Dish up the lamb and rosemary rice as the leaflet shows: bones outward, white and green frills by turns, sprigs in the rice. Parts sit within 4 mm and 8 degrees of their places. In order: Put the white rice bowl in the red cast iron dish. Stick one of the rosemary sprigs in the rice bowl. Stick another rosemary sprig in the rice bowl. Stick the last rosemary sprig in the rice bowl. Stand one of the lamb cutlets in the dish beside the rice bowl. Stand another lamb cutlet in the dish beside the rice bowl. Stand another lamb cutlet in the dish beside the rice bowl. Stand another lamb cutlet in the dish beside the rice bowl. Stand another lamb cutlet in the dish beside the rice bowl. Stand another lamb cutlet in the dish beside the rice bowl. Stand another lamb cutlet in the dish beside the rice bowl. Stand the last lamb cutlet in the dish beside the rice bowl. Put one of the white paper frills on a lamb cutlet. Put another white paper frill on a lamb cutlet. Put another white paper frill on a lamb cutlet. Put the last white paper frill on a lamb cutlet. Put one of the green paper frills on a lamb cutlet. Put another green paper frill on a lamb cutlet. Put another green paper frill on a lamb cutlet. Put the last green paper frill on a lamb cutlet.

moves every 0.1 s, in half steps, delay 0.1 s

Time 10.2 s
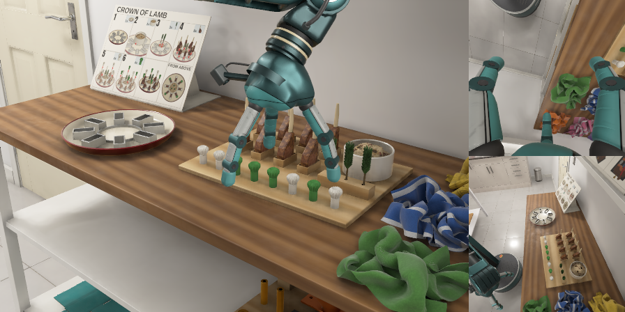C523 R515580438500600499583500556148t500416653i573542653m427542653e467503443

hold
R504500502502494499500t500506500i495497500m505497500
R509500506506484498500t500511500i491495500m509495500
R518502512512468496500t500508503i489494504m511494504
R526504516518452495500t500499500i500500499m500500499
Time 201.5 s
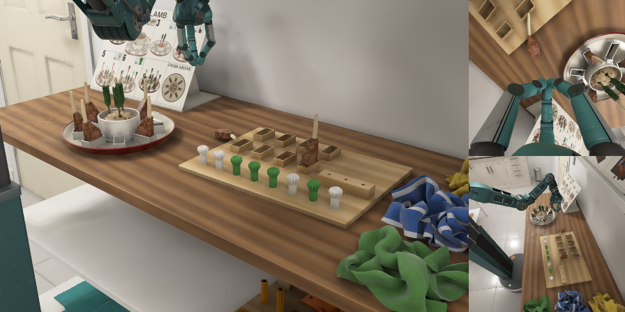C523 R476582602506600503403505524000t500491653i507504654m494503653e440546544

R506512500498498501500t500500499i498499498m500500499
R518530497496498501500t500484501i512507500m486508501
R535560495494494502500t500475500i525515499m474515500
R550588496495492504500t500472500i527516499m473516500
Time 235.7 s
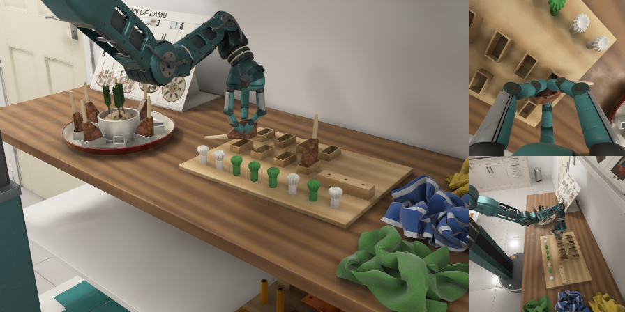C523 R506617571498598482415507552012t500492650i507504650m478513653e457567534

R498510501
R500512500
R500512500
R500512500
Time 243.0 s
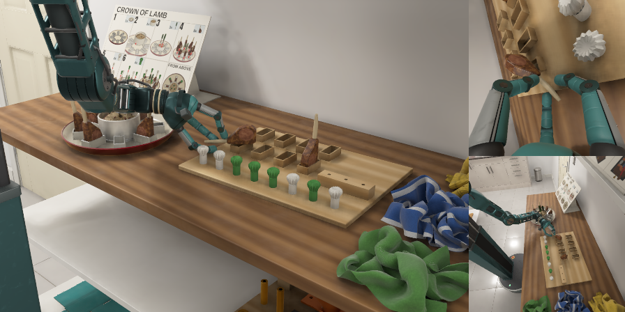C523 R488626574573568507432571518031t500476653i520512652m479512652e428569514

Rt500503500i498499500m502499500
Rt500506500i496498500m504498500
hold
Rt500506500i496498500m504498500
Rt500506500i496497500m504498500
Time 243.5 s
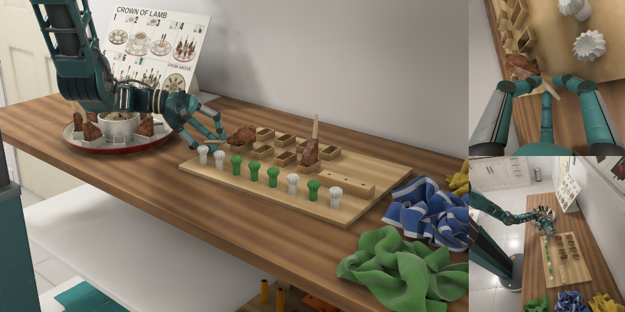C523 R488626574573568507432571518022t500482653i517510652m482510652e428569514

Rt500506500i496498500m504498500
Rt500506499i496497500m504498500
Rt500506499i495497500m504498500
Rt500506500m504498500
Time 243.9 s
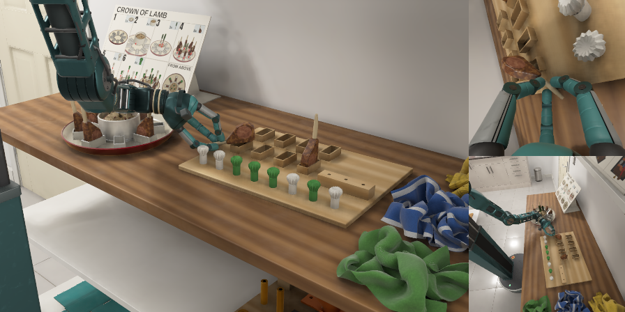C523 R488626574573568507432571518011t500489653i513507653m486508652e428569514

Ri495497500m504498500
Rt500499500i497498500m504497500
Rt500501499i498499499m501499499
Rt500506497i493496495m507496496
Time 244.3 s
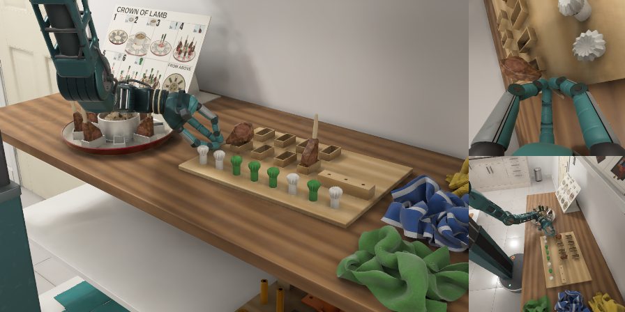C523 R488626574573568507432571518005t500492653i510506654m489506653e428569514

Rt500507497i492496495
hold
Rt500496500i504502500m496502500
hold
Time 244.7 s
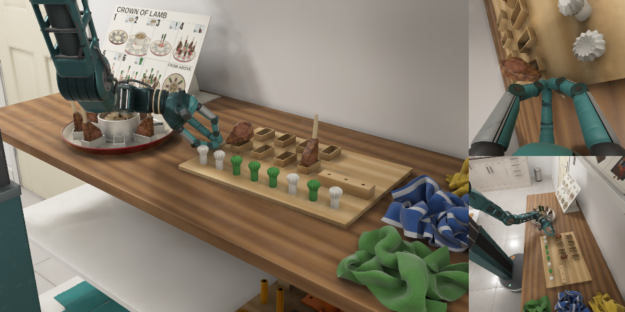C523 R488626574573568507432571518001t500495652i508505652m491505652e428569514

Rt500495500
Rt500495500i504502500m496502500
Rt500495499i504502500m496502500
Rt500495499i504502500m495503500
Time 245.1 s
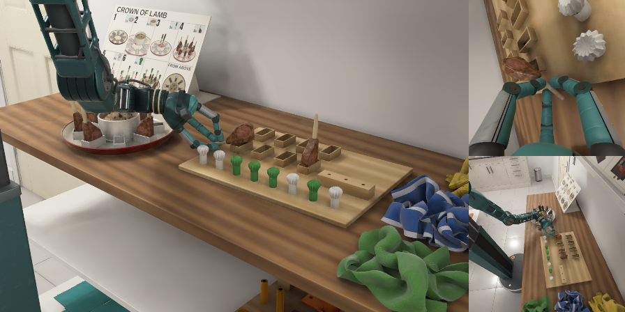C523 R488626574573568507432571518011t500489651i513507652m486508652e428569514

Rt500495500i505503501m496503501
Rt500495500
Rt500495499
Rt500494500
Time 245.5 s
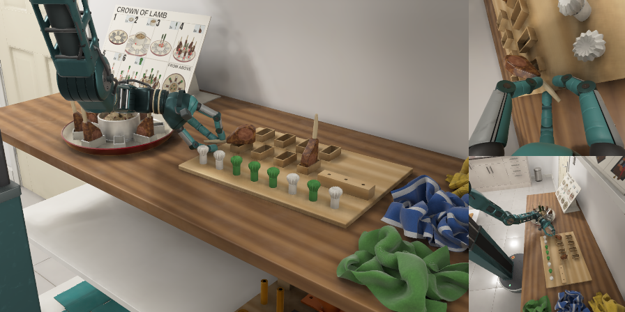C523 R488626574573568507432571518022t500483651i518510653m482510652e428569514

Rt500492501
Rt500490502
Rt500490502
R501500502496500501500t500491501
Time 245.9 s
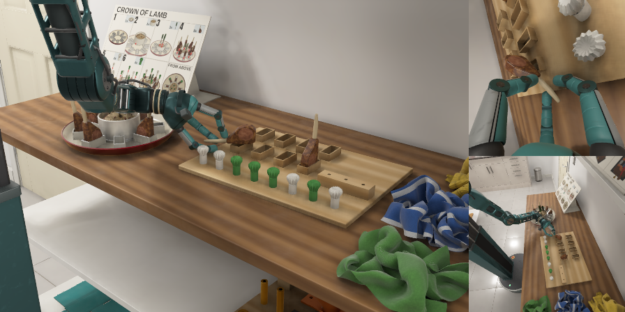C523 R488626574573568507432571518029t500473652i518510653m482511652e428569514

R500502504486498508500t500491501
R498502505483496511500t500493500
R499502503
hold
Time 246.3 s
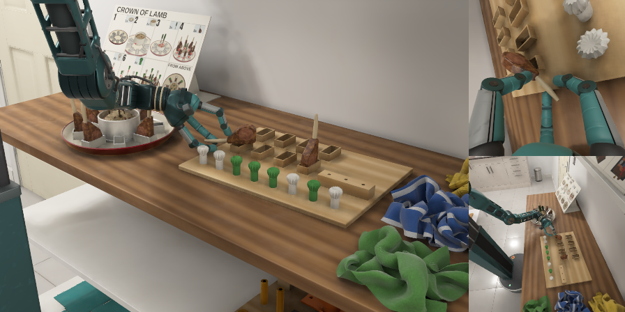C523 R488626575569572502428569511036t500463653i518510653m482511652e428568516

hold
hold
Ri496498500m504498500
hold
Ri495497500m504498500
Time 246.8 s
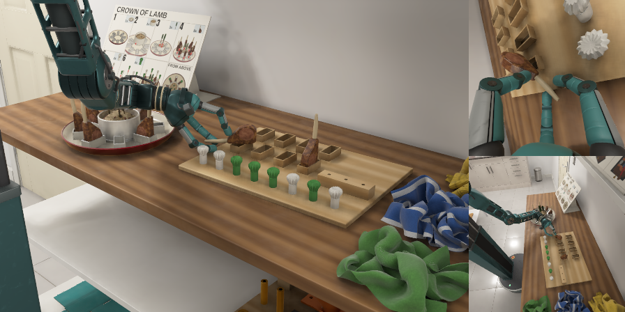C523 R488626574569572502428568511036t500462652i518510653m482510653e429568516

Ri495497499m505497499
Ri494497498m505497499
Ri494496498m505497499
Ri494497498m505497498
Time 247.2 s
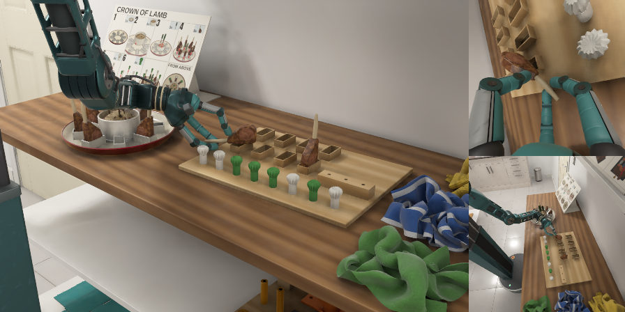C523 R488626574569572502428568511027t500462652i512507652m488507652e429568516

Ri494497498m506497498
Ri494496497m506497497
Ri493496497m505497498
Ri494496497
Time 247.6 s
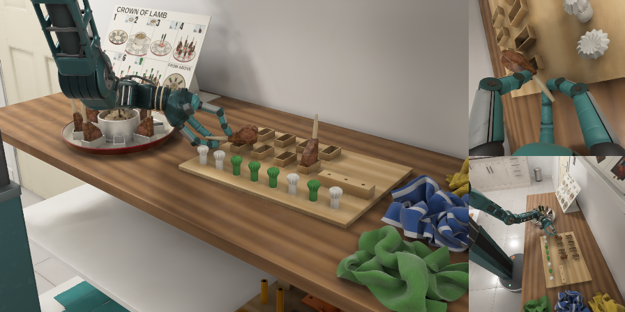C523 R488626574569572502428569511020t500461652i506504650m492504651e429568516

Ri496498498
hold
Rt500504502
Rt500505502
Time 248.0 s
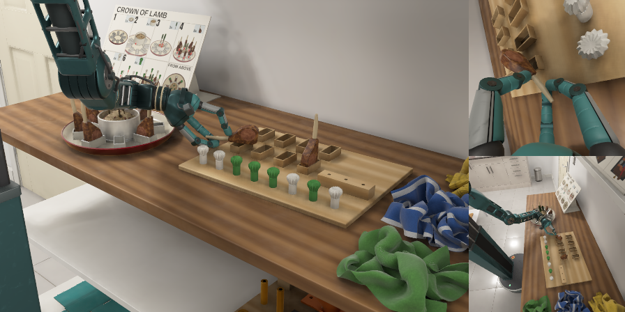C523 R488626574569572502428569511019t500462652i505503650m492504651e429568516

hold
Rt500506501
Rt500506501i497498498
Rt500506501
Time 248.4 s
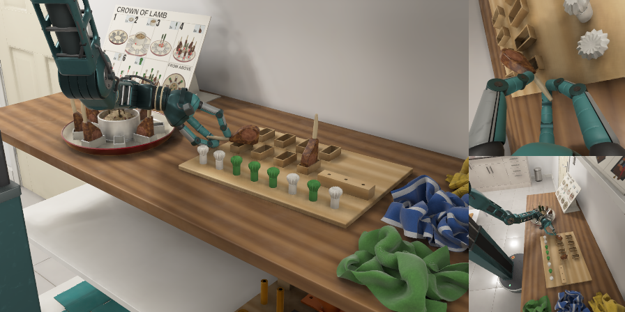C523 R488626574569572502428569511015t500467655i505503650m492505651e429568516

Rt500506501
Rt500506501
Rt500506501
Rt500509499
Ri495497497
Ri492496495
Rt500507499m505497497
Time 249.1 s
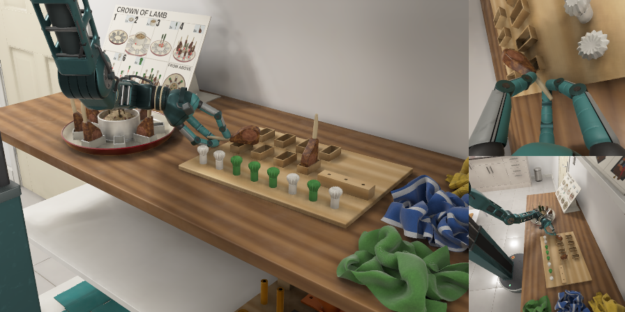C523 R488626574570572502429569511014t500471657i505503650m491505652e428568516

R500502500
R500496500
R500486500
R500474500
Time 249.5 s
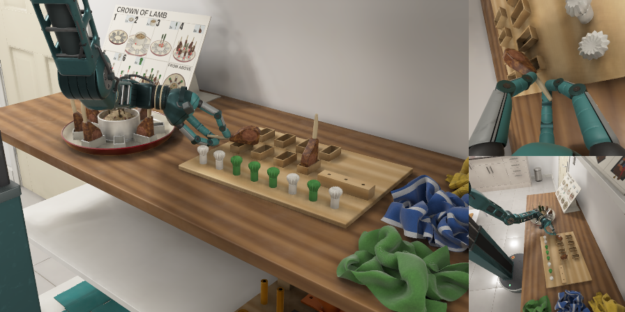C523 R488625574570572502429569511013t500471658i504503650m492505652e428569515

R500462500t500507499i497498499
R500450500i498499499
R500442500t500505499i499500499
R500436500t500504499i499500499
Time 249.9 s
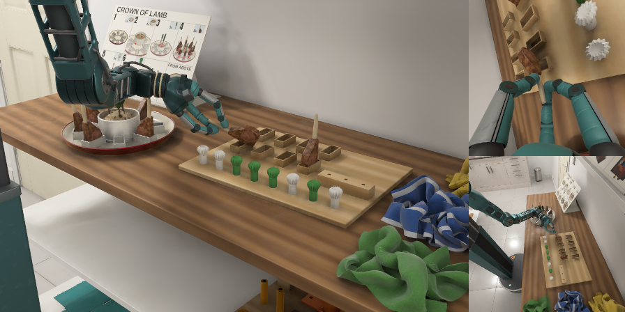C523 R488617574569572502428568511007t500477657i503502649m492505651e428570512

R500454500t500503499
Rt500502500
hold
R500500500
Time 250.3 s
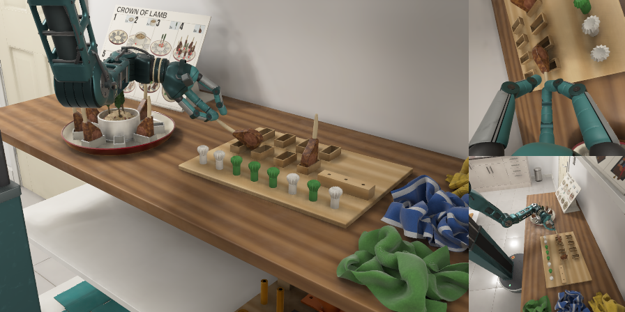C523 R488609574569572502428568511006t500480656i504502649m492505652e428571510

R500498500503502501500t500506496i508505504m496502501
R501496502511506500500t500500496i513508504m492505501
R501494504522512500500t500493497i517510503m487507501
R500490506537522501500t500489499i513508501m488507501
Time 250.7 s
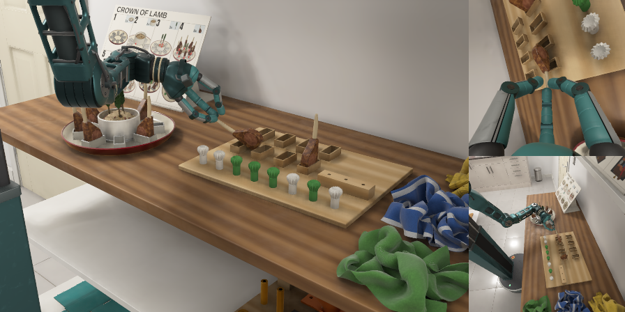C523 R488609575569572503428568516014t500483653i512507652m487507652e428571510

R502486510550530502500
R502482512560536500500m496502500
R503480514566540500500
R503480514569542501500
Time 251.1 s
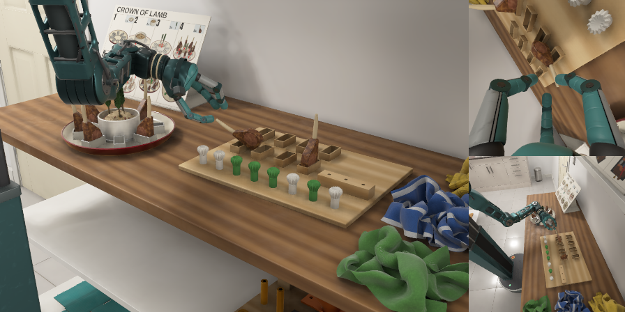C523 R488606577570569515435554554036t500473653i522513653m477513653e428570512

R505484513569542501500
R506488515568540499500
R505490518568542499500
R505492518569542501500
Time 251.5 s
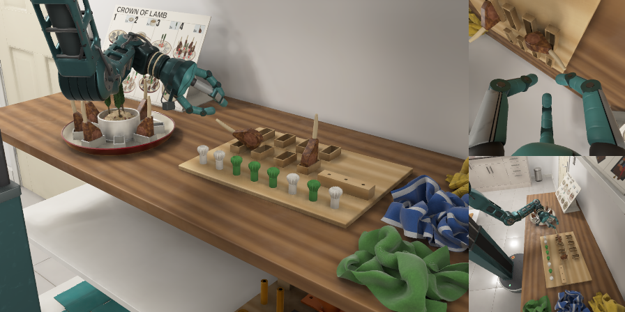C523 R489602580576559526456518588036t500473653i522513653m477513653e429569515

R507494519569544501500
R507496519569544501500
R505498518568544504500
R502500516567546506500
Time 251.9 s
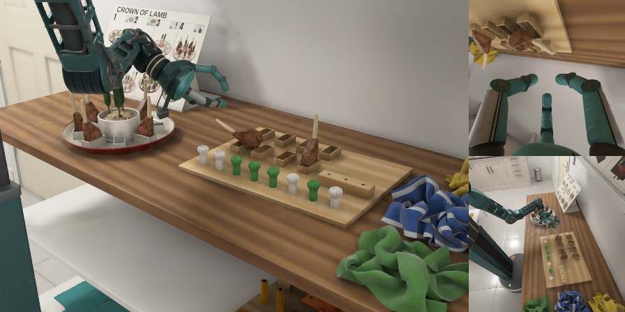C523 R490601584584546527485471595036t500473653i523513653m477513653e430567519

R500500517565548507500
R498502516562552510500
R495504515559554514500
R491506514558556516500
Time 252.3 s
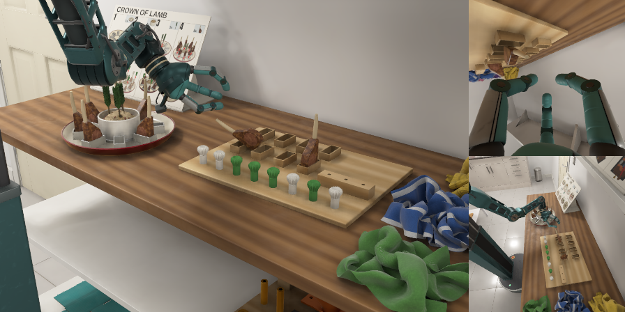C523 R490601587590541516518432571036t500473653i523513653m477513653e431564524

R487508511554558518500
R486514508548560520500
R485518506547562521500
R487524499542566520500
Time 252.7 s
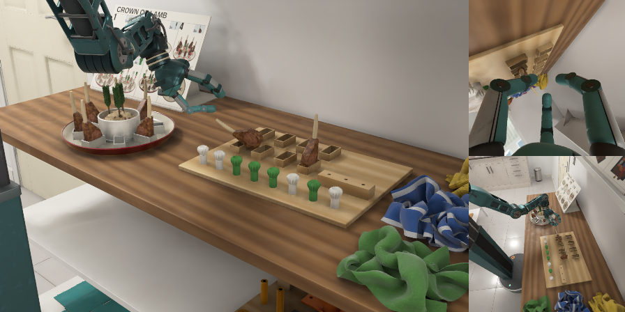C523 R488604588587550496549417529036t500473653i523513653m477513653e434560530

R489528494536568520500
R493530488528566517500
R496530484523558515500
R499526485517544511500
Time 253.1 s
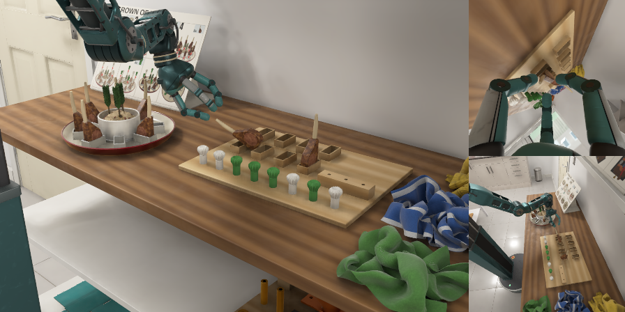C523 R485610586572563471561423482036t500473653i523513653m477513653e438555535

R500518489511530506500
R500508494505516502500
R501502497
hold
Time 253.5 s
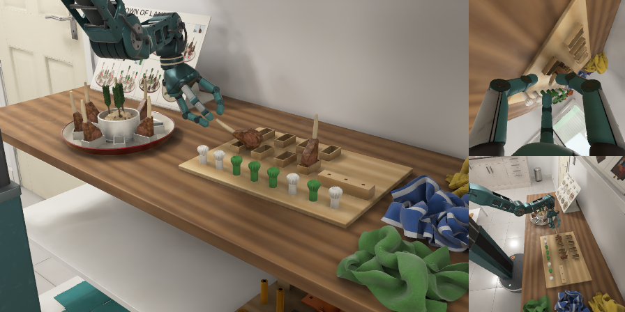C523 R485613584563568463559427465036t500473653i523513653m477513653e441554536

hold
R505504496t500504500i497498500m503498500
R512506493t500505500i495497500m505497500
R521510488t500505500
R527512485t500503499i496498499m503498499
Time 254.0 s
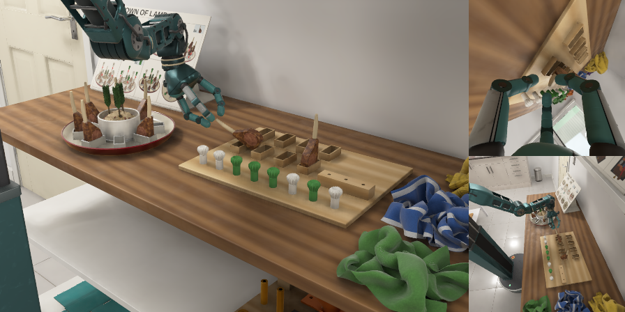C523 R486614584563568463559427466031t500476653i520512653m479512653e441554536

R530516482t500510496i488493494m512493494
R530514484t500503499i496498498m504498498
R525512486t500507498i491495496m509495496
R520510490t500496502i506503503m495503503
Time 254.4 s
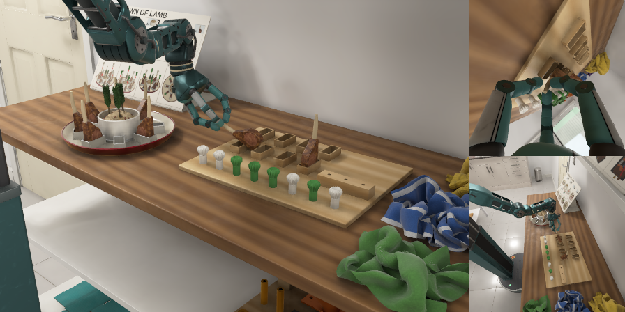C523 R492617580563568463559427466012t500484650i512507649m488507649e444555534

R512508493
R507504495
hold
R502500499
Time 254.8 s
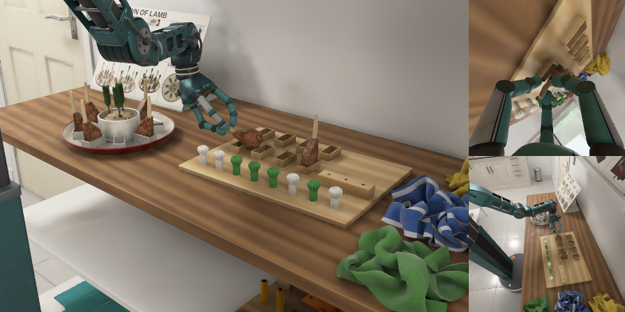C523 R495618579563568463559427466021t500481652i516509652m484509652e445555533

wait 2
Rt500502500i498499500m502499500
Rt500504500i496498500m504498500
Rt500504500
Rt500504500i496498500m504498500
Rt500504500i496498500m504498500
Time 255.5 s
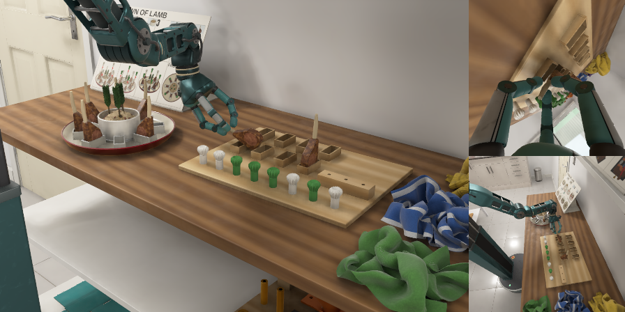C523 R495618579563568463559427466016t500484652i514508652m486508652e445555533

Rt500504500i496498500m504498500
Rt500504500i496498500m504498500
Rt500500501i496498500m502499500
Rt500504498i495497497m505497497
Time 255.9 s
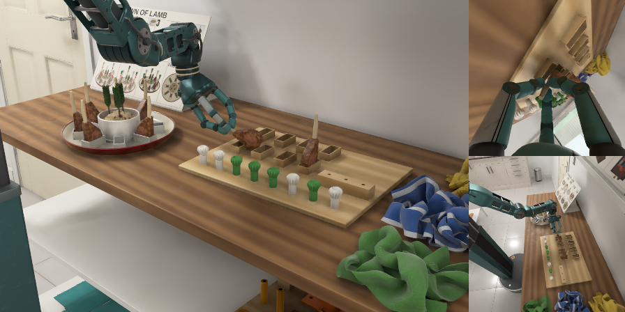C523 R495618579563568463559427466008t500487653i511506653m489506653e445555533

Rt500512493i485492490m515491490
Rt500519488i478487483m523487483
Rt500514492i483490488m518489488
hold
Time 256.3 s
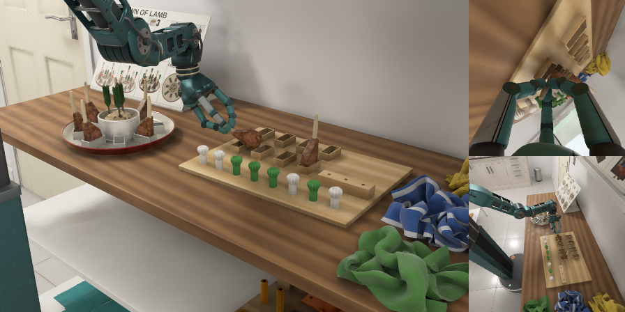C523 R495618579563568463559427466004t500489651i509505651m491505651e445555533

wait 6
Rt500514492i482490488m518489488
Rm519489487
Rt500515492i481489487
hold
hold
R500488500
R500474500
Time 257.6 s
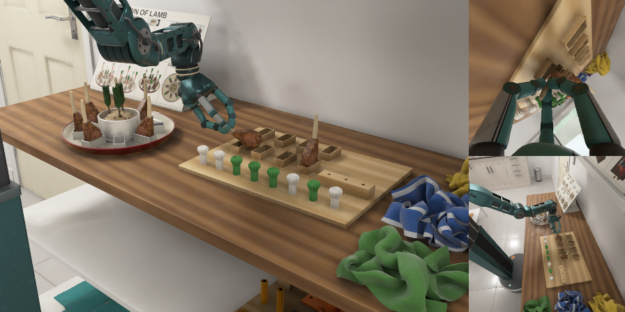C523 R495618579563568463559427466004t500489652i509505651m491505651e445555533

R500464500
R500462500501500502500
R499464503502502512500
R496470506507504523500
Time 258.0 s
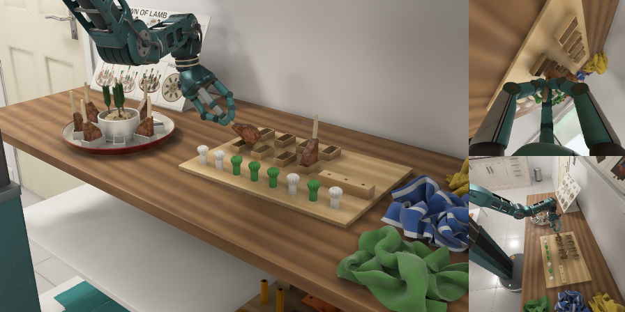C523 R495612579563569464559427465004t500490651i509505651m491505652e445556532

R495476510510502532500t500515491i480489486m520488486
R496480512511500539500t500517490i478487484m522486484
R492480514513498544500t500518489i476486482m524486482
R491480514517494549500
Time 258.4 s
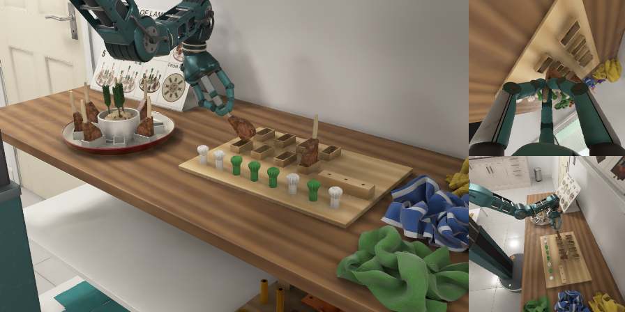C523 R493607581547582468573443461004t500490651i509505651m491505651e450553533

R489480515519488550500
R489482517521486548500
R489488515521484543500
R488490513521486539500
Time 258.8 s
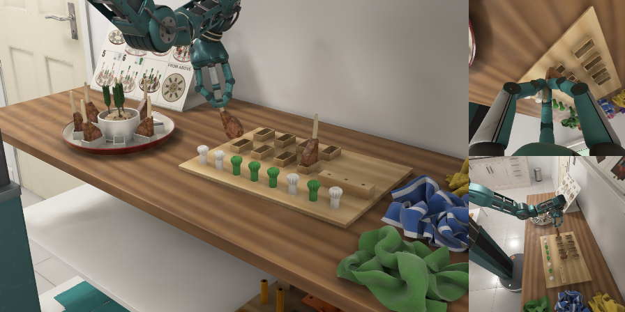C523 R490604584517597481589477462004t500490651i509505651m491505651e459549533

R489494511518488530500
R493496509512490521500
R495498504506494510500
hold
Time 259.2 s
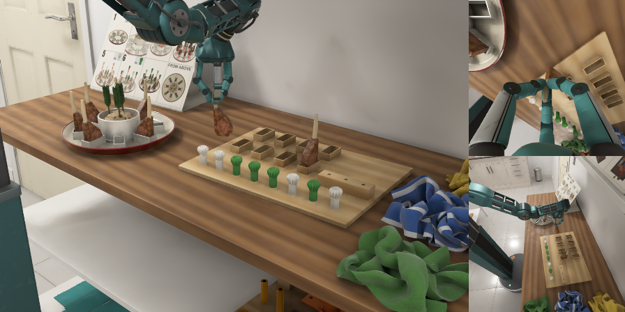C523 R488603587497600494595501469004t500490651i509505651m491505651e465545532

hold
R500500500
R499500503
R494502511503488501500
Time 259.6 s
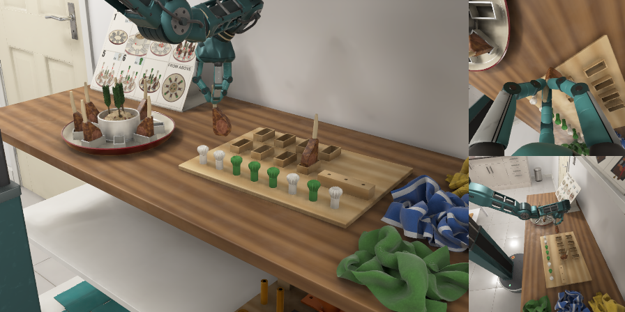C523 R487603587495600495595503469004t500490651i509505651m491505651e466545532

R488504520505474502500
R480508531511454500500
R474510538514438497500
R472512539513426491500
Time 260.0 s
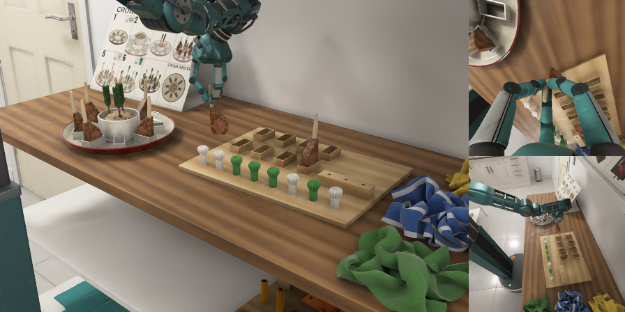C523 R484604592495600499600504492004t500490651i509505651m491505651e466540537

R477510535514422486500
R481508529512420482500
R483506524512420482500
R486506518508420482500
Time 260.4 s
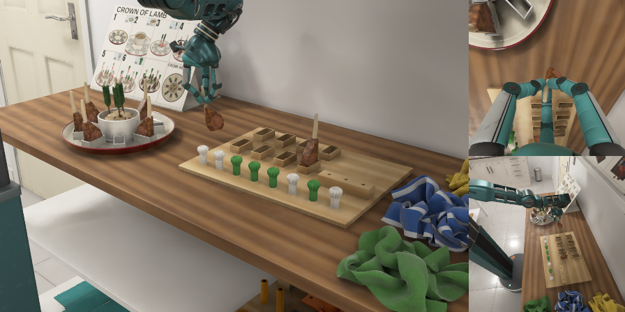C523 R480606599504600508589493546003t500490651i509505651m491505651e463531546

R487504516506420483500
R487500516503418486500
R485500512499418487500
R487494509496416489500
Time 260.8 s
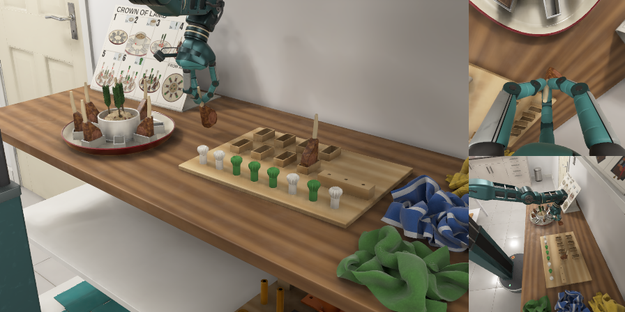C523 R477607602507599515548483586003t500490651i509505651m491505651e457529550

R482496505491418488500
R482490505487418490500
R482488505486420492500
R481482505484420493500
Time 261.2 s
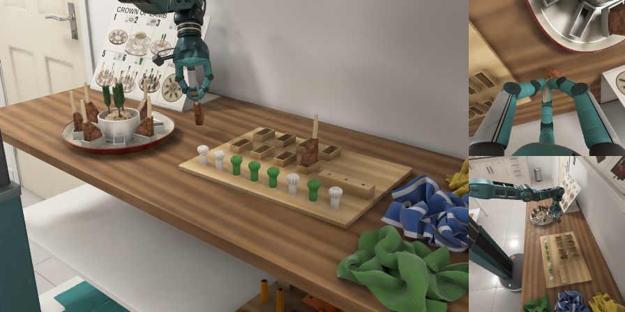C523 R474605603506599512491488599003t500490651i509505651m491505651e450529553

R476482505480420493500
R472476506480418493500
R469472508481418495500
R462474508483418496500
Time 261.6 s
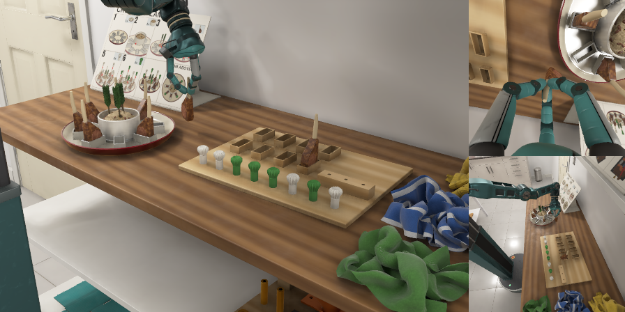C523 R470601605506600502439502579003t500490651i509505651m491505651e442531554

R459472511486420497500
R456476513491418499500
R454478514496418500500
R451486512498418501500
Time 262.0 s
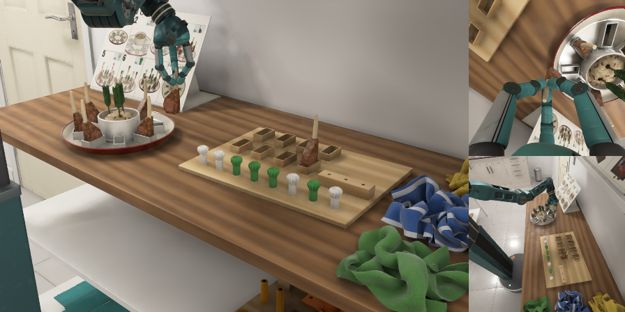C523 R461596607508600497406508532003t500490651i509505651m491505651e434541550

R453492512501420502500
R460506507503430501500
R468520506504444499500
R480534503502464499500
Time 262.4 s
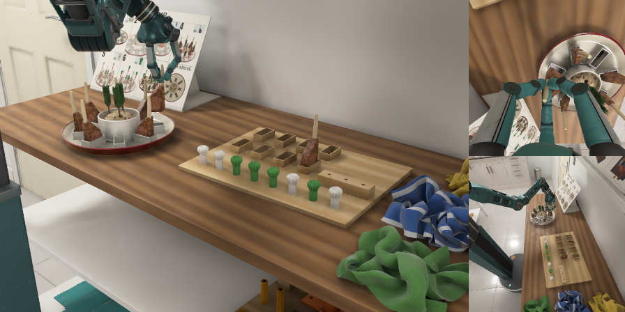C523 R452595609508600502402508481003t500490651i509505651m491505651e428551541

R490538502500482500500
R498526501
R500510500
R500500500503500501500
